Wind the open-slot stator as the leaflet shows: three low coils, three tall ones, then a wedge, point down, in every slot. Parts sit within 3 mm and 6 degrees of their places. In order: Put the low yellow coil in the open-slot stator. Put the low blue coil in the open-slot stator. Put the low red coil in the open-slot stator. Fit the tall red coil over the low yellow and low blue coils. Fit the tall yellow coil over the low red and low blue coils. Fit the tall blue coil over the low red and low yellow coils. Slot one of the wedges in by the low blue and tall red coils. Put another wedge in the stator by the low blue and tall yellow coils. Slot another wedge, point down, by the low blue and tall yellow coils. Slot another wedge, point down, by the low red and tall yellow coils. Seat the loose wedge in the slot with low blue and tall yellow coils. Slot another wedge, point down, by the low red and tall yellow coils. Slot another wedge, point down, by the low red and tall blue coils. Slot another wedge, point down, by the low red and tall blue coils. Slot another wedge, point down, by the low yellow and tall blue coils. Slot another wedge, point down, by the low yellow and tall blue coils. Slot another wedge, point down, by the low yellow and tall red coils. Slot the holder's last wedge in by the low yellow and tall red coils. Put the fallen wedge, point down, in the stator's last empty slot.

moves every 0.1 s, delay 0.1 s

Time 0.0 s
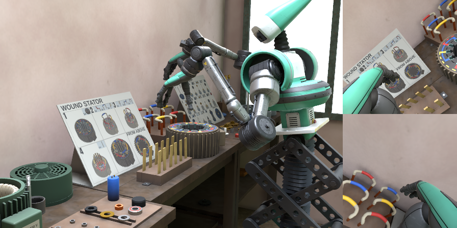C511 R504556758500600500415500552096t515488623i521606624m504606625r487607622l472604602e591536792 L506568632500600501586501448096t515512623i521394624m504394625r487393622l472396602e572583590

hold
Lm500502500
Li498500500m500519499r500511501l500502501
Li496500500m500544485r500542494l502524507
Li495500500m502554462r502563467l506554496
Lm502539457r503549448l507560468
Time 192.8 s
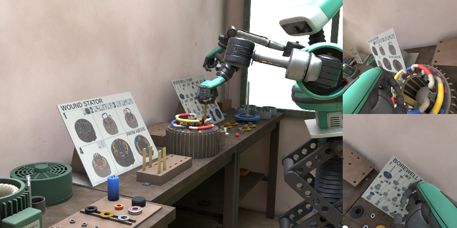C511 R554551798511599494412512545012t518528607i517567607m507543574r490540565l478539559e652523786 L536579697489599495592512537000t518463606i519448608m507455564r490458557l478459552e560519626

L500506500e500501500
Le500500500
hold
L500500500
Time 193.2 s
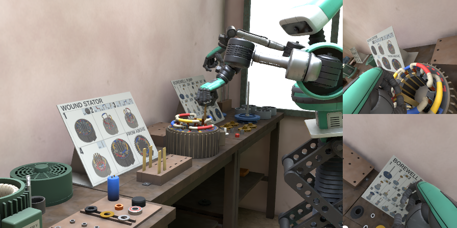C511 R554551798511599494412512545012t518528607i517567607m507543574r490540565l478539559e652523786 L536581697489599495592512537000t518463606i519448608m507455564r490458557l478459552e560520626

hold
L500501499
L501504499
L501509500
L500517500
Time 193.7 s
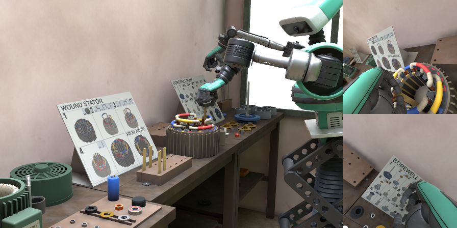C511 R554551798511599494412512545012t518528607i517567607m507543574r490540565l478539559e652524786 L536582697489599495592512537000t518463606i519448608m507455564r490458557l478459552e560520626

L500521500
L500516500
L500508500t500498499
L500502499t500499500i500501500
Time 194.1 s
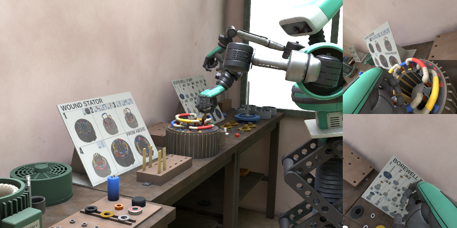C511 R554551798511599494412512545012t518528607i517567607m507543574r490540565l478539559e652524786 L537589697490599495592512537000t518463606i519448608m507455564r490458557l478459552e559524627

L500501499t500501500i500499500
Lt500501500i500498500
L500500500t500502500i500498500
Lt500503500i499497500
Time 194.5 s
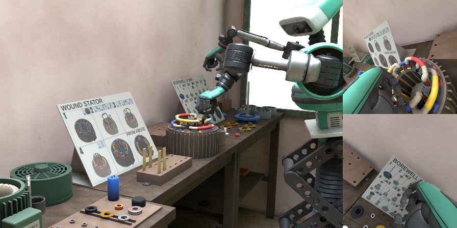C511 R554551798511599494412512545012t518528607i517567607m507543574r490540565l478539559e652524786 L536590697490599495592512537000t518464606i519447608m507455564r490458557l478459552e559524627

Lt500506500i499493500m500500502r500501501l500500501
Li499492500m500501505r500501502
Lt500502500m500500506r500503504l500501505
L500499500m500500506r500501506
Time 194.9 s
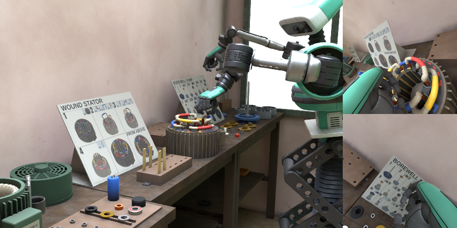C511 R554551798511599494412512545012t518528607i517567607m507543574r490540565l478539559e652524786 L536590697490599495592512537007t517469606i518440608m507456567r490459558l478459553e559524627

L499493498m499500505
L496487493500501500500r500499503l500500502e499489491
L489488482500505500500r500500502
L482493470500508500500m500500501l500500501
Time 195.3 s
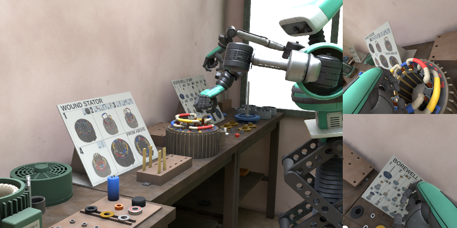C511 R554551798511599494412512545012t518528607i517567607m507543574r490540565l478539559e652524786 L536587696489599495592512537008t517469606i518437608m506456573r490460564l478460558e559522625

L474497457500511500500l501500501
L468498449500514500500l501501501e497490435
L465499445500515500500e503491430
L465499444500515500500e509495430
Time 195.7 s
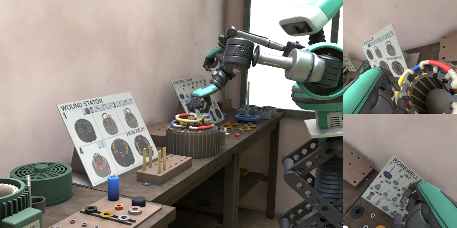C511 R554551798511599494412512545012t518528607i517567607m507543574r490540565l478539559e652523786 L526586680489599496597512522008t517469606i518437608m506456574r490460565l479461559e557519605

L466500444500515500500e514501433
L465501444500515500500e519504436
L465499444500515500500e523506442
L465499443500515500500e526508447
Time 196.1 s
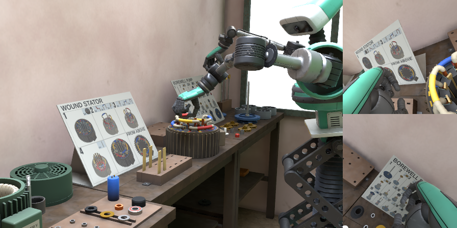C511 R554551798511599494412512545012t518528607i517567607m507543574r490540565l478539559e652523786 L512586658489599499599511501008t517469606i518437608m506456574r490460566l479461559e562518578

L465500443500515500500e527508454
L465500443500515500500e525509463
L466499444500515500500e522507471
L466501445500515500500e518505479
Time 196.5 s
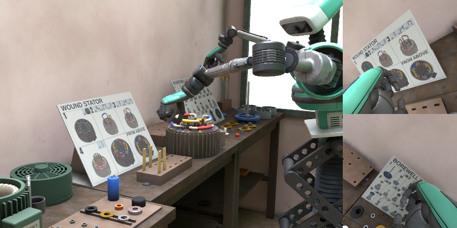C511 R554551798511599494412512545012t518528607i517567607m507543574r490540565l478539559e652523786 L497586635489599502597511479008t517469606i518437608m506456574r490460566l479461559e573522559

L469504450500514500500
L473507456500512500500
L482521469500509500500
L489528482500505501500
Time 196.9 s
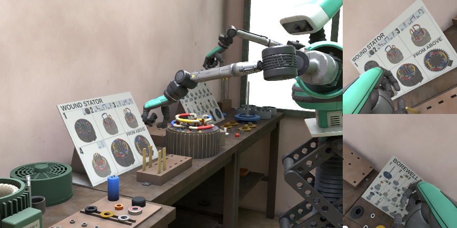C511 R554551798511599494412512545012t518528607i517567607m507543574r490540565l478539559e652523786 L485587614490599505591511461008t517469606i518437608m506456574r490460566l479461559e578524553

L496525493
L499514498
L501505500499501500500
hold
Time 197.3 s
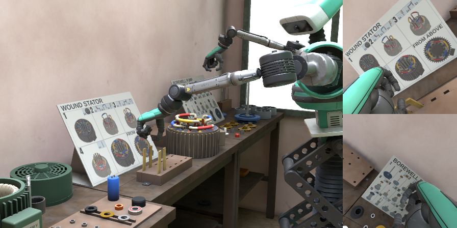C511 R554551798511599494412512545012t518528607i517567607m507543574r490540565l478539559e652523786 L482596609490599505590511457008t517469606i518437608m506456574r490460566l479461559e577528553

L500500501500500500500
hold
hold
L502505499500501500500
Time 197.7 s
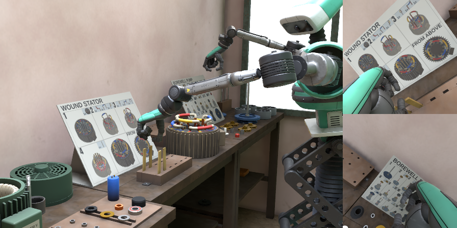C511 R554551798511599494412512545012t518528607i517567607m507543574r490540565l478539559e652523786 L482597609490599505589511457008t517469606i518437608m506456574r490460566l479461559e577528553

L503510499500502500500
L502516500500502500500
L500517501t500498500i500503499
L499512501t500495500i501506499
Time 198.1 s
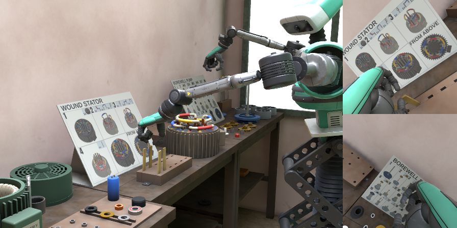C511 R554551798511599494412512545012t518528607i517567607m507543574r490540565l478539559e652523786 L482601609490599505589511455008t517469606i518437608m506456574r490460566l479461559e577530554

L499505500i501505500
Li501505500
Li500505500
Lt500499500i500505500
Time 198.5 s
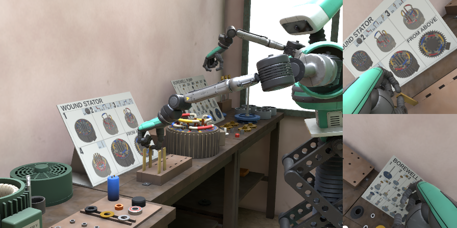C511 R554551798511599494412512545012t518528607i517567607m507543574r490540565l478539559e652523786 L482604610490599505588511455000t518465606i519442608m506456574r490460566l479461559e576531554

Lt500498500i500505500
Lt500497500
Lt500501500i500501499
Lt501499499i501503498m500500499r500500499l500500499
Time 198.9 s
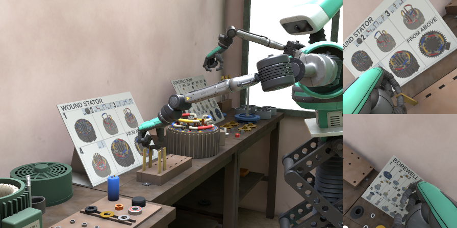C511 R554551798511599494412512545012t518528607i517567607m507543574r490540565l478539559e652523786 L482604610490599505588511455000t517463606i519447609m506456574r490460566l479461559e576531554

Lt501497498i501504497m500500497r500500497l500500497
Ll501500497
Lt500496498m500500497r500500497
Lm500500497r500500497l501499498
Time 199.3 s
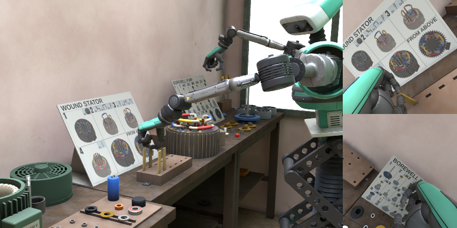C511 R554551798511599494412512545012t518528607i517567607m507543574r490540565l478539559e652523786 L482604610490599505588511455000t518464606i519448607m506456572r491460563l479461557e576531554

Lm500500497l500500498
Lm500500497r500500497l500500498
L500496500
L500488500m500500497r499499498l500499499e502493498
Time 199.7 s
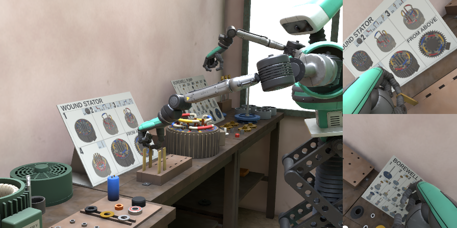C511 R554551798511599494412512545012t518528607i517567607m507543574r490540565l478539559e652523786 L482604610490599505588511455000t518463606i519448607m506456568r491460560l479461554e576531554

L500472500e504489496
L501456500e508487493
L500443500i500503499m500499499r500499499l500499499e508484494
L502439503500502500500e508484495
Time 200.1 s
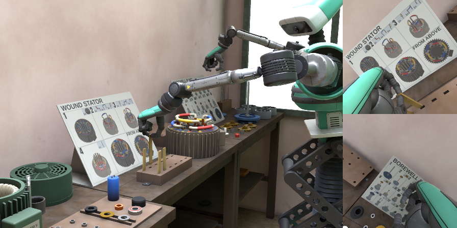C511 R554551798511599494412512545012t518528607i517567607m507543574r490540565l478539559e652524786 L482591610490599505588512455000t518463606i519448607m506456565r490459558l479460553e578527553

L506440511500506500500e503484499
L511445521500511499500
L518460535500518499500
L524476546500524499500
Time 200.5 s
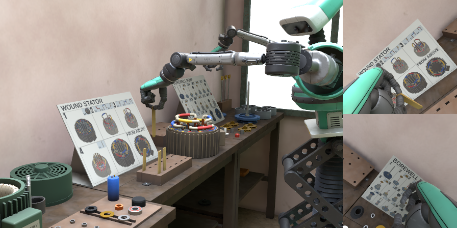C511 R554551798511599494412512545012t518528607i517567607m507543574r490540565l478539559e652523786 L485567615490599506583512445000t517463606i519448608m506455564r490459558l478459552e580521552

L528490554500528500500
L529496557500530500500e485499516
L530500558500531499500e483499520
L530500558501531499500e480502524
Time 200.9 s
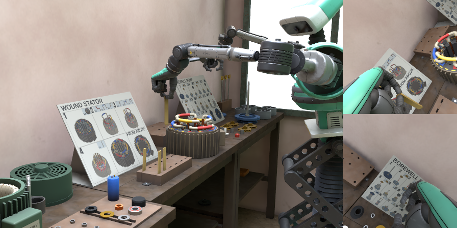C511 R554551798511599494412512545012t518528607i517567607m507543574r490540565l478539559e652523786 L497563638493599509555511417000t517463606i519448608m506455564r490459558l478459552e576520556

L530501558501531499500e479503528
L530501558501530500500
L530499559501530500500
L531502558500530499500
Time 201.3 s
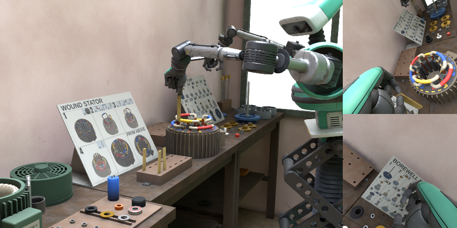C511 R554551798511599494412512545012t518528607i517567607m507543574r490540565l478539559e652523786 L509563662498599511515511402000t517463606i519448608m506455564r490459558l478459552e567520567

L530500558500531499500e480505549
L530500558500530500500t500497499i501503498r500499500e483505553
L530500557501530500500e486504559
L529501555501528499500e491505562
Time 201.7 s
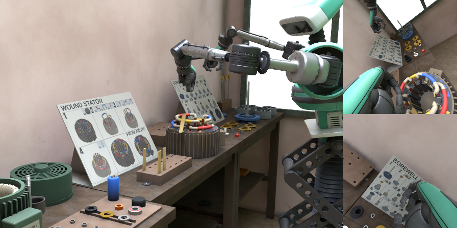C511 R554551798511599494412512545012t518528607i517567607m507543574r490540565l478539559e652523786 L522563686503599510472511405000t518461605i520450607m506455564r490458558l478459552e558523587

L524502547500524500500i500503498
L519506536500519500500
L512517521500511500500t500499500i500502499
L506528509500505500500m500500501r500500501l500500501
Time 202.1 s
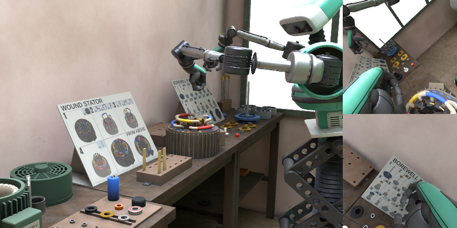C511 R554551798511599494412512545012t518528607i517567607m507543574r490540565l478539559e652523786 L531565704507599509443512419000t517461605i519450607m506455565r490458558l478459552e556525611

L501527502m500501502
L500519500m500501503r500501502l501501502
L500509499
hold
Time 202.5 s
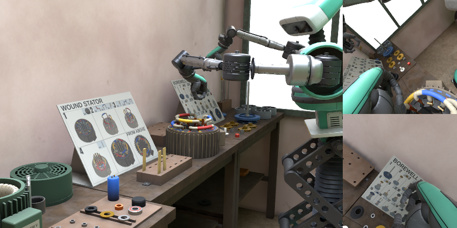C511 R554551798511599494412512545012t518528607i517567607m507543574r490540565l478539559e652523786 L532575705507599509441511420000t517461605i519450607m506456567r490459559l479460554e556531614

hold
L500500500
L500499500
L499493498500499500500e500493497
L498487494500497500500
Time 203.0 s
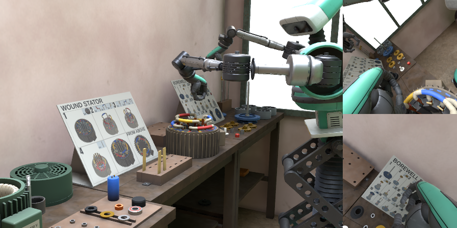C511 R554551798511599494412512545012t518528607i517567607m507543574r490540565l478539559e652523786 L532575705507599509441511420000t517461605i519450607m506456567r490459560l479460554e556531613

L494489483500492500500
L490495471500486500500m500500501r500500501
L484501456500479500500t500501500i500498500m500500502r500500502l500500501e502495444
L480506445501474500500t500505501i499492501m500500505r500501504l500500503e508495433
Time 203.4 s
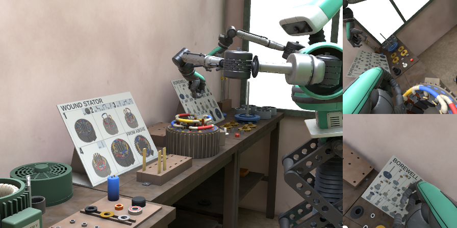C511 R554551798511599494412512545012t518528607i517567607m507543574r490540565l478539559e652523786 L529571696505599510453511412000t517461605i519449607m506457568r490459560l479460555e556528604

L479509440501471500500t500508502i498489500m500500505r500501505l500500503e515496431
L479509439500470500500i498491500m500500504r500501503l500500503e520496437
L479508439500470500500t500503500i499495500r500500502e524496443
L479509439500470500500e526497450
